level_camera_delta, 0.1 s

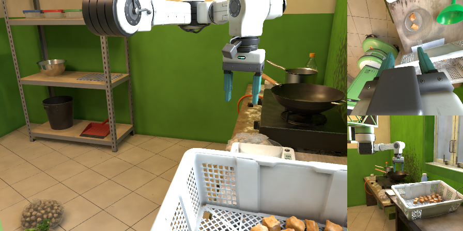R 171 238 768, 0 100 0, 91 1 -41, 60. Camera 530, -1 35 94, 100 2 0

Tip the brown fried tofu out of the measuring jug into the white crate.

R524529458499490499500
